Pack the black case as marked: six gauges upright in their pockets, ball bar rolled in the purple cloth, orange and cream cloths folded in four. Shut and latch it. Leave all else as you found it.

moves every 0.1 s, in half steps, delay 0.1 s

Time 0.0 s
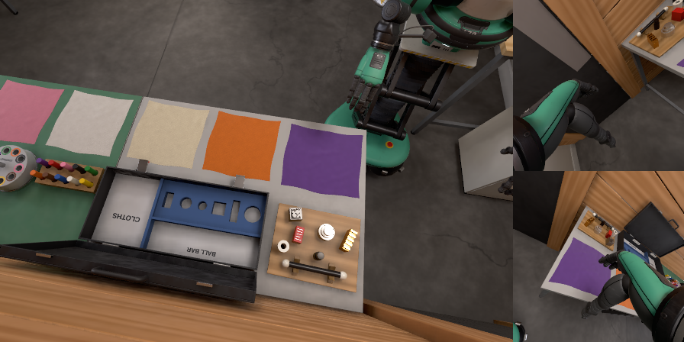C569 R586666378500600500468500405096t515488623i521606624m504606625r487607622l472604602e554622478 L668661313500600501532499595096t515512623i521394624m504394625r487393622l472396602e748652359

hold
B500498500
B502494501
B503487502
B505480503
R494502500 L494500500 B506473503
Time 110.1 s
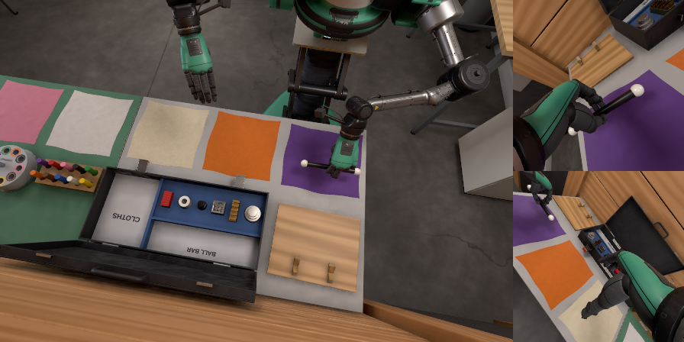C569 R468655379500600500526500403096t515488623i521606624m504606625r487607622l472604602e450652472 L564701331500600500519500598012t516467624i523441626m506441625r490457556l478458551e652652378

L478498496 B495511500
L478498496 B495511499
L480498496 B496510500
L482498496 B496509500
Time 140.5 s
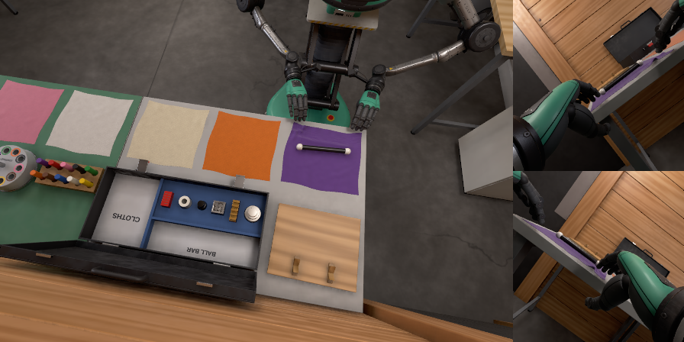C569 R545721390506570429506428430065t515508625i521588626m504588626r488590622l472591608e496693513 L597722381470569435528572563061t515487625i521410626m504413625r488410621l472408608e696670440

R493502456 L493504456
R493500460m500501500 L495502460
R495500476 L497500474
hold
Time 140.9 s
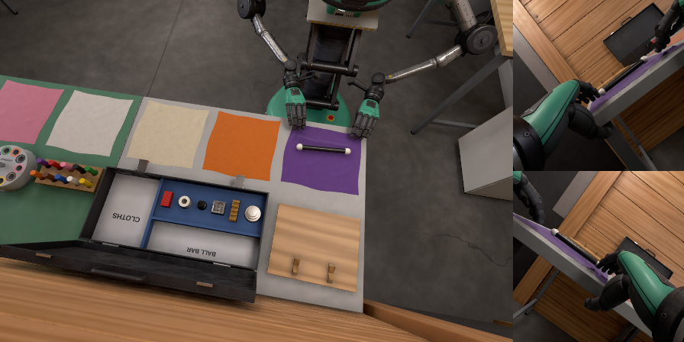C569 R543722382506570429506428431070t515505625i521589626m504589625r488590622l472591608e497695507 L596722373470570435528572563069t514495625i521411626m504411625r488410621l472409608e693670438

R500500500
hold
hold
hold
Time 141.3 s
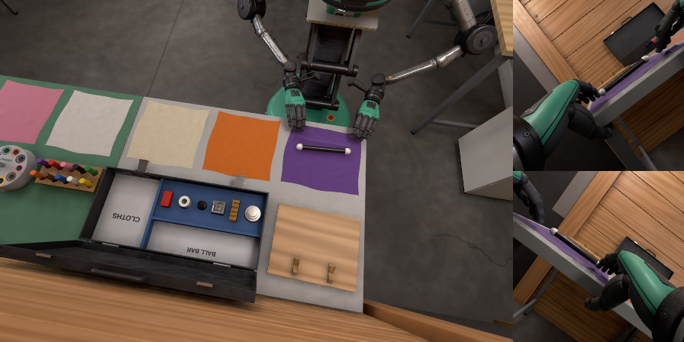C569 R543722382506570428506428431070t515505625i521589626m504589625r488590622l472591608e497695507 L596722373470570435528572563070t514495625i521411626m504411625r488410621l472409608e693670438

R500502500 L500504500e498498494
R500506502 L500508502
R500510502 L500510500
R500508500 L498508500
hold
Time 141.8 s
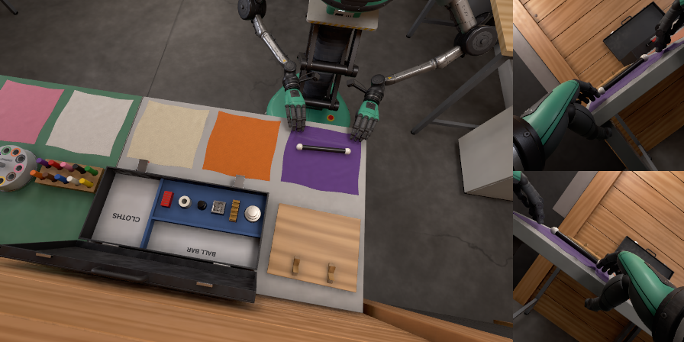C569 R543723382506570428506428431070t515505625i521589626m504589625r488590622l472591608e498696507 L596724373470570435528572564070t514495625i521411626m504411625r488410621l472409608e693671437

hold
L502500500
hold
hold
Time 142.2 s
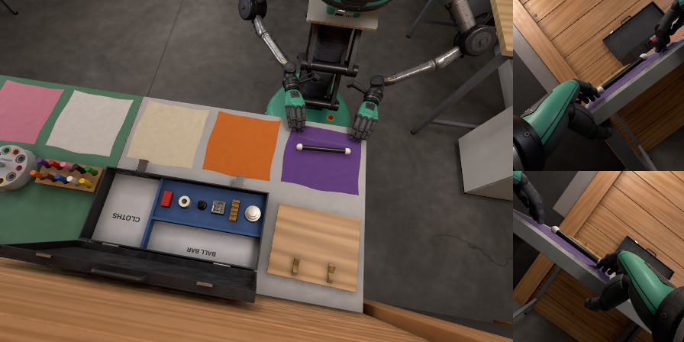C569 R543723382506570428506428431070t515505625i521589626m504589625r488590622l472591608e498696507 L596724373470570435528572563070t514495625i521411626m504411625r488410621l472409608e693671437

R500500500
R500502500 L500500500
L500502500
R500504500
L500502500
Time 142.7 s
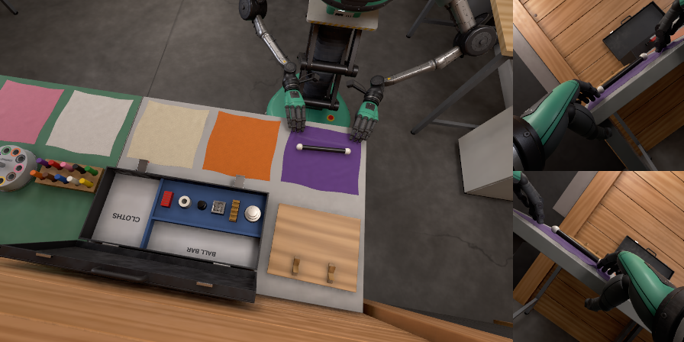C569 R543724382506570428506428431070t515505625i521589626m504589625r488590622l472591608e499696508 L596725373470570435528572563070t514495625i521411626m504411625r488410621l472409608e692671437

R500504500 L500502500
hold
R500504502 L500502502
L500502502
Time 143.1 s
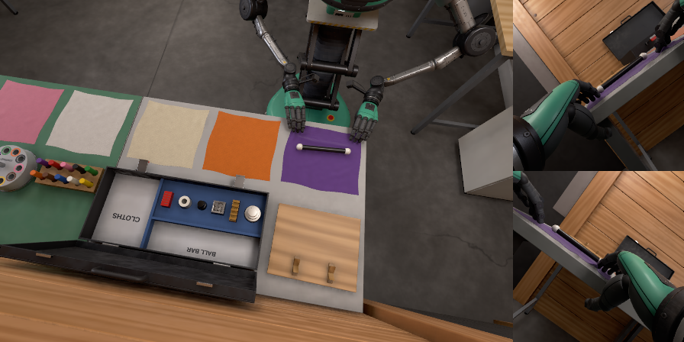C569 R543725382506570428506428431070t515505625i521589626m504589625r488590622l472591608e499696508 L596725373470570435528572563070t514495625i521411626m504411625r488410621l472409608e692671438

R500504500 L500504500
R502504500 L500502500
R502504502 L500502502
R502504506i500499500 L500502506
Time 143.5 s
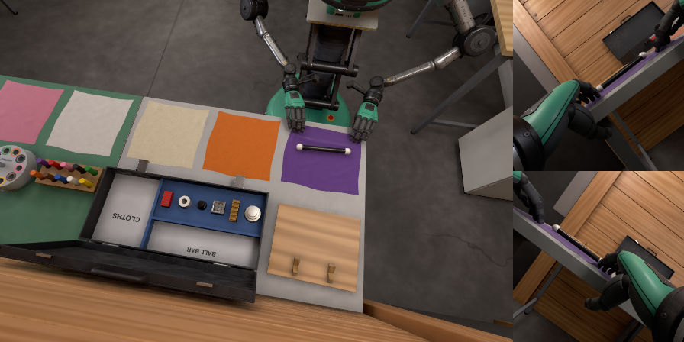C569 R543725382505569428506428431071t515505625i521591626m504591625r488590622l472591608e500696508 L596726373470570435528572563070t514495625i521411626m504411625r488410621l472409608e692671438

R500504508 L502502508
R502504508i500497500m500498500 L502502508
R502502510m500497500 L502502508
R502502510i500496500 L502502510i500501500
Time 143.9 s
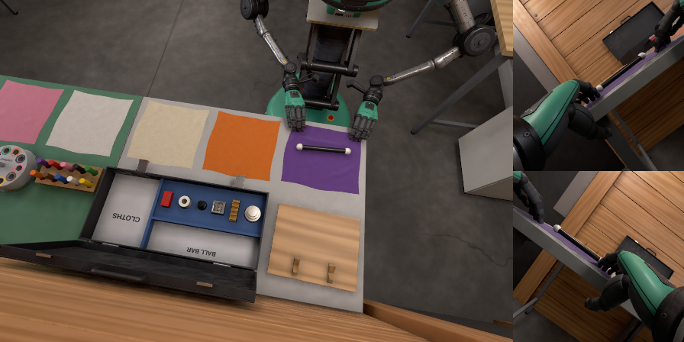C569 R544725384506569428505428431072t515504625i521591625m504591625r488590622l472591608e500696510 L596726375470569434528572563071t514495625i521410625m504410625r488410621l472409608e693671438

R502502512i500496500m500496500 L502502512
R502504512i500496500 L502502512
R502504514i500496500 L502502512i500502500m500502500
R502504512m500496499 L502500512
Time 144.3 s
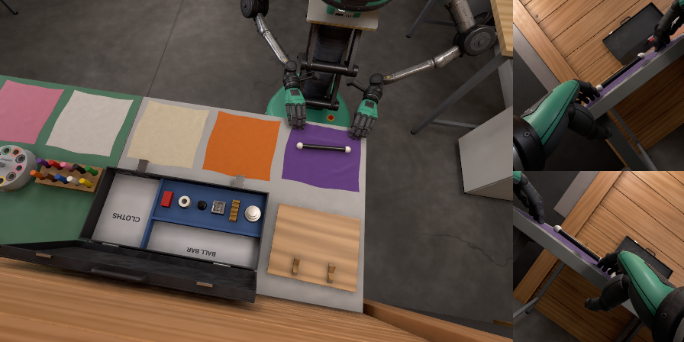C569 R544725386506569428506428431071t515504625i521590625m504591625r488590622l472591608e501696512 L597726377470569434528572563071t514496625i521409625m504409625r488410621l472409608e693672439

R502502514i500495500 L502502512i500503500m500503500
R502504514 L502502512m500503499
R502504514 L502502514
R502504512m500497500 L502502514
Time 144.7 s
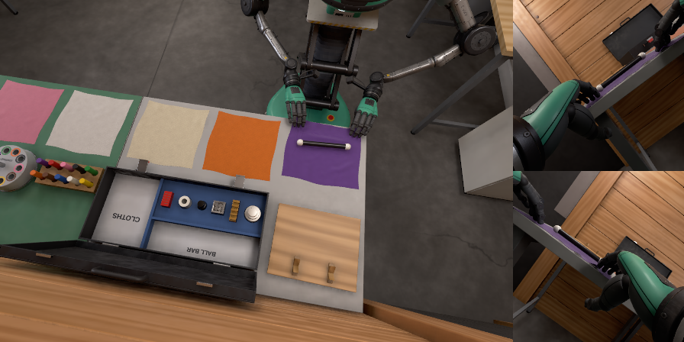C569 R544725389506569428505428431070t515504625i521590625m504589625r488590622l472591608e501695514 L597726380470569434528572563071t515496625i521410625m504410625r488410621l472409608e694672440

R502504512 L502502512
R502504512 L502502510i500503500m500503500
R502504512i500495501m500497501 L502500510
R502504510 L502502510m500503501
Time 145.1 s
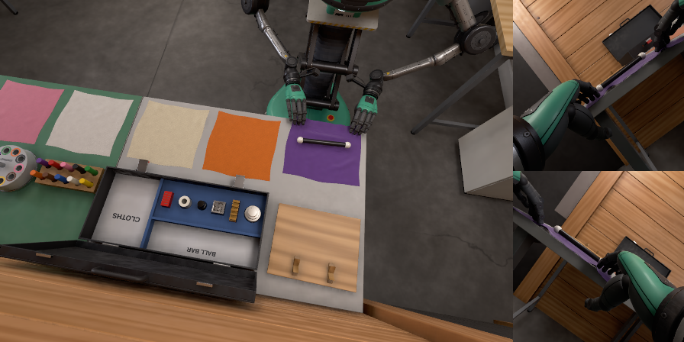C569 R545725391506569428506428431070t515504625i521590625m504589625r488590622l472591608e501695516 L598726382470569434528572563070t515496625i521410625m504411625r488410621l472409608e695672441

R502504510 L502502508i500503501
R502504508 L502502506
R500504506 L500502506
R500504506 L500502506
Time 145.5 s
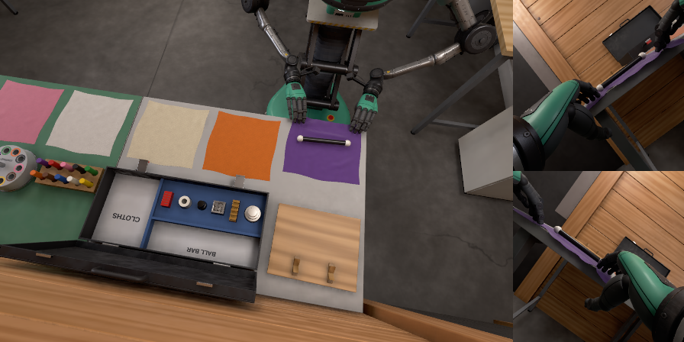C569 R545725393506569428506428431070t515504625i521589625m504589626r488590622l472591608e501694517 L598726383470569434528572563070t515496625i521410626m504410626r488410621l472409608e695672442

hold
Li500504500
R500504502 L500502500
hold
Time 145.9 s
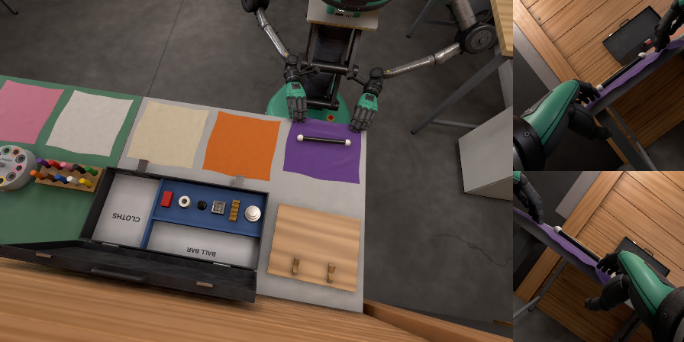C569 R545725393506569428506428431069t515504625i521589626m504589626r488590622l472591608e501694518 L598726384470569434528572563070t515496625i521411626m504410626r488410621l472409608e695672442

Rm500498499
hold
Ri500496500
Lm500503500
L500502500m500503499
R500504502 L500502502
R500502506 L502502506
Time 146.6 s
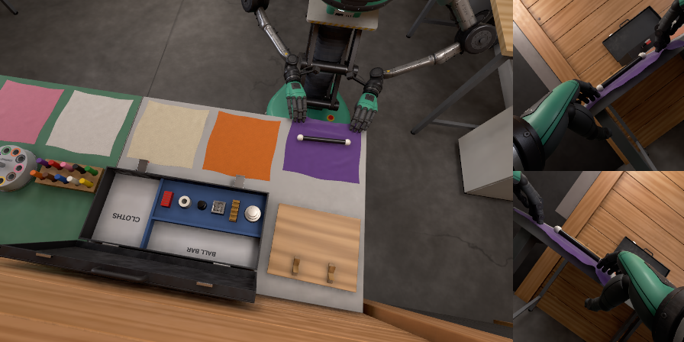C569 R545725393506569428506428431069t515504625i521589625m504589625r488590622l472591608e501694518 L598726384470569434528572563070t515496625i521411626m504411625r488410621l472409608e695672442

R502502508m500499501 L502502508
R502502508 L502500506
R500498504 L500496504i501504500
R500492502 L500492500
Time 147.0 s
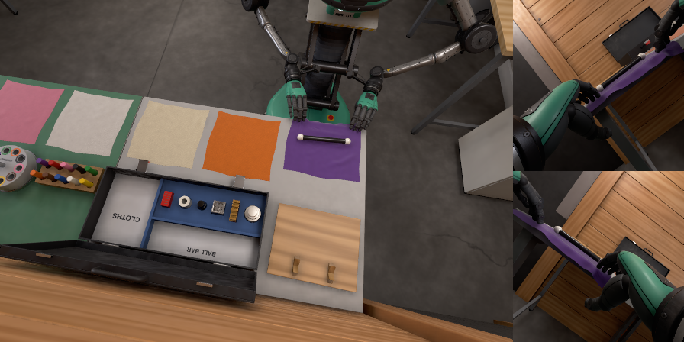C569 R546725395506569428506428431069t515504625i521588625m504589626r488590622l472591608e501694519 L598726386470569434528572563069t515496625i521412626m504412625r488410621l472409608e696671442

L500492500
R500496500i500500501m500501500 Li500501500m500499501
Ri500503500 Li499498500m500498501
Li499497500
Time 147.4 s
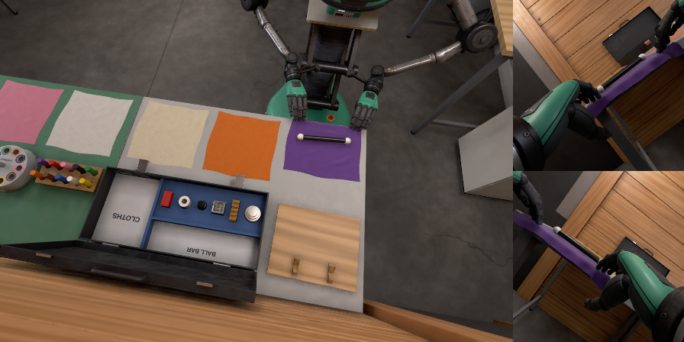C569 R546724395506570428506428431068t515504625i521587626m504589626r488590622l472591608e500693519 L598725386470570435529572564068t515496625i522414626m504412625r488410621l472409608e696671442

Lm500499500
Ri500501500 Li500498500
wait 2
R502498492m500499500r500499500l500499500 L496498494i500501500m500501500r500502500l500502501
R502496486t500503500i500496500m500495500r500495500l500495501 L492496486t500497500i500504500m500505500r500505500l500505501
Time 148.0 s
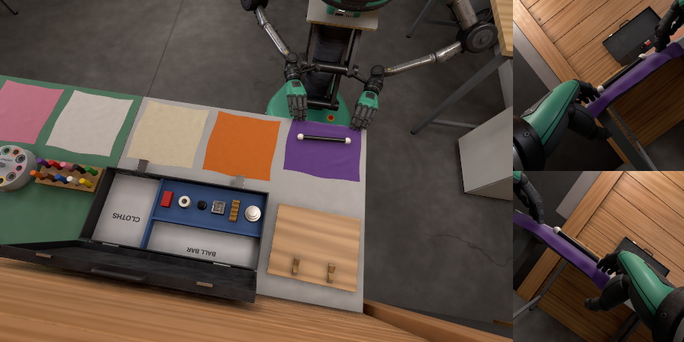C569 R546724394506570428506428431069t515504625i521589626m504589626r488590622l473591609e500694519 L598725385470570435528572563070t514496625i521411626m504411625r488410621l472409609e696671442

R500494482 L492496482l500504501
R498496484t500504500i500496500m500495500r500495500l500495500 L496496484i500504500m500505500r500505500l500503500
R498496484t500503500i500496500r500497500 L496496486t500497500i500504500m500503500r500504500l500499499
R498494484498500500500t500503500i500496500m500495500r500495500l500496500 L496494484t500497500i500505500m500505500r500505500l499498498
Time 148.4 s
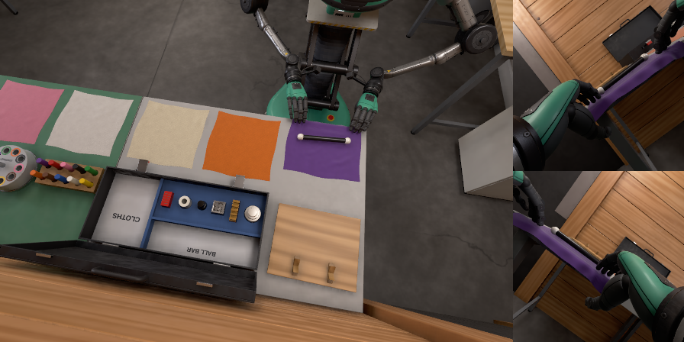C569 R545723391506570428506428431060t515508625i521584626m504583626r488584622l473584609e500694515 L597724382470570435528572563061t515492625i521416626m504417626r488416621l473417611e695671441

R496494484t500503500i500496500 L496494484t500497500i500505500l499497498
R496494484t500504500i500495500m500495500r500495500l500496500 L498494482t500497500i500505500m500505500r500505500l499493498
R496496484t500504500i500495500 L498494484t500496500i500504500
R498496486t500504500i500495500m500496500r500495500l500496500 L498494484t500494500i500505500m500505500r500505500
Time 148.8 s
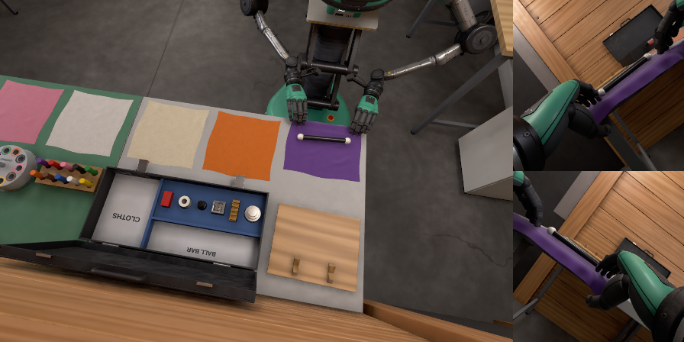C569 R545722388506569428506428431050t515512625i521578626m504578626r488578622l473580609e500695513 L596723378470570435528572563051t515489625i521422626m504422626r488422621l472410609e694671440

R498494492t500504500i500496500l500497500 L498496492t500496500m500503500
R500494500t500504500i500495500m500495500r500495500l500495500 L500496500t500496500i500505500m500504500r500504500
R500496504t500505500l500497500 L500496506t500496500i500503500m500503500
R500496506t500505500i500495500m500495500r500496500l500496500 L502496506t500496500i500504500m500505500r500505500
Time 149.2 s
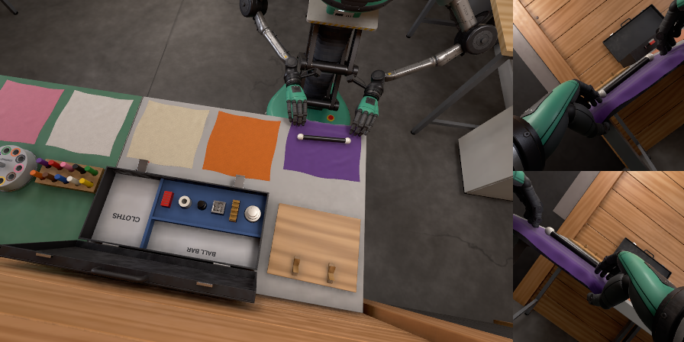C569 R545721387506569428506428431040t515517625i521572626m504572626r488573622l472575609e499695512 L596722378470570435529572563041t515483625i521428626m504427626r488427621l472409609e694671440

R500496504t500505500l500497500 L500496504t500495500i500503500
R502494504t500505500i500496500m500496500r499496500l500495500 L500494504t500495500i500505500m500505500r500504500
R502494504t499505500 L500494504t500495500r500503500
R502494504t500504499i500497499m500498499r500495500l500495500 L502496504t500495500i500505500m500504500r500504500
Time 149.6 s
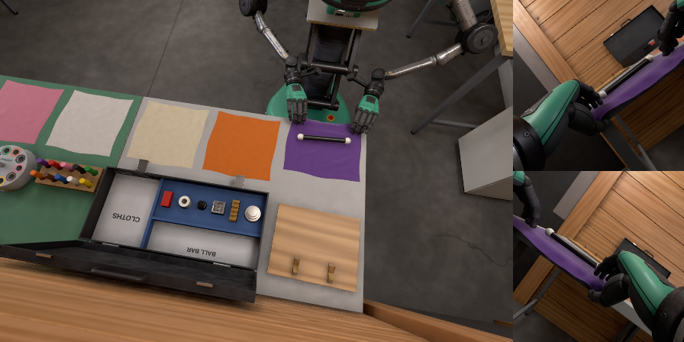C569 R545720388506569428506428431029t515523625i521568626m504568626r487568622l472570609e499695512 L596721378470570435528572564030t515477625i521433626m504433626r488432621l472409609e695670440

R500496504t501512497i500492498m500495498r500492500l500493500 L502496504t500495500
R500496504t500505500i500495500m500494500r500496500l500496500 L500494504t500495500i500504500m500504500r500504500
R500496504m500496501r500498500 L500494504t500495500r500504500
R500494504t499500501i500498501m500496501r500497500l500497500 L500494504t500495500i500505500m500505500r500504500
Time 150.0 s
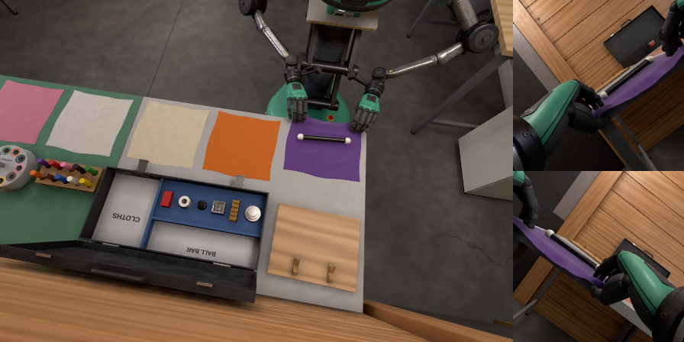C569 R545719388506569428506428431017t515530624i521562625m504562625r487563622l472565609e498694513 L596720379470570435528572564019t515471625i521437626m504437626r488436621l472409609e695670440

R500494504t500503500i500495500m500495500r500494500l500495500 L502496504t500495500i500506500m500506500r500504500
R500494504t500505500i500495500m500494500l500495500 L502496504t500495500i500506500m500506500r500504500
R502494504i500494500m500494500r500494500l500495500 L502496504t500495500i500506500m500506500r500504500
R502496506t500504500i500495500m500494500r500494500l500495500 L500494506t500495500i500506500m500506500r500504500
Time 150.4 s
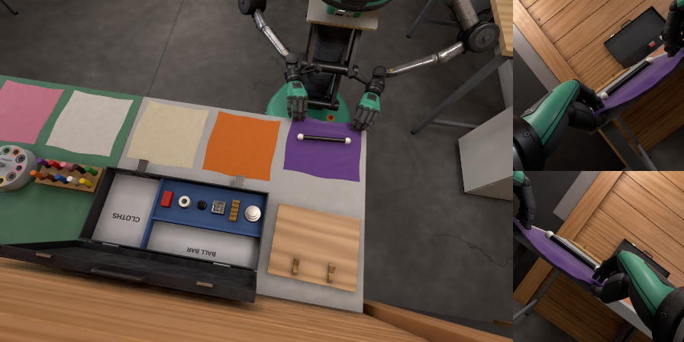C569 R545718389506569428506428431007t515534624i521557626m504556626r487556622l472559609e498694513 L597719380470570435529572563006t515465625i521444626m504444626r488441621l472409609e696670441

R502496506t500504500i500494500m500494500r500494500l501495500 L500494506t500495499i500507499m500506499r500504500
R500496504t500505500i500494499m500494499r500494500l501494500 Lt500495499i500507498m500506499r500505500
Rt500505500i500494498m500494499r500495500l500494500 L500498502t500495500m500505500r500505500
Rt500505500i500495499l500495500 Lm500504500r500505500
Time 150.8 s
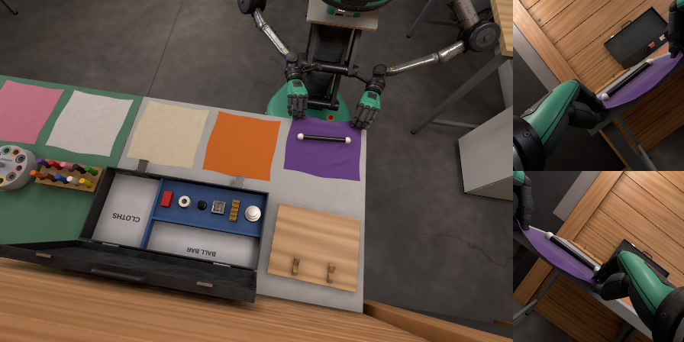C569 R545718390506569428506428431000t515537625i521551625m504549626r487549622l472552609e497693514 L597718381470570435528572563000t515462625i521449626m504451625r488447622l472409609e696669441

Rt500507500 Lt500494500i500501500r500505500
Rt500508498i499497499 Lt500492499r500505500
R500500500t501519493i499491496m501493497 Lt500492499
Rt503529487i498484493m501490495 Lt501490496i499506498m500504498l500501500
